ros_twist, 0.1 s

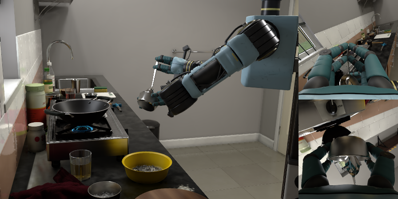R 498 -5 186, 46 89 -3, -84 45 31, 72, tips 19 -43 131, 19 45 131, -19 47 131, -19 -45 131. L 478 -61 338, 98 -19 4, -17 -91 -38, 0, tips 18 6 131, 19 -6 131, -19 -7 130, -19 6 130. Camera 10 1209 493, 36 -91 -22, -93 -37 2

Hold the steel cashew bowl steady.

right_twist: {linear: {x: -0.005, y: -0.008, z: 0.000}, angular: {x: 0.59, y: -0.08, z: 0.00}}
right_gripper: {position: 0.057}
right_thumb: {thumb_x: 0.000, thumb_y: 0.000, thumb_z: 0.000}
right_index: {index_x: 0.000, index_y: 0.000, index_z: 0.000}
right_middle: {middle_x: 0.000, middle_y: 0.000, middle_z: 0.000}
right_ring: {ring_x: 0.000, ring_y: 0.000, ring_z: 0.000}
left_twist: {linear: {x: -0.015, y: -0.086, z: -0.074}, angular: {x: 0.80, y: -0.13, z: -0.02}}
left_gripper: {position: 0.000}
left_thumb: {thumb_x: 0.000, thumb_y: 0.000, thumb_z: 0.000}
left_index: {index_x: 0.000, index_y: 0.000, index_z: 0.000}
left_middle: {middle_x: 0.000, middle_y: 0.000, middle_z: 0.000}
left_ring: {ring_x: 0.000, ring_y: 0.000, ring_z: 0.000}
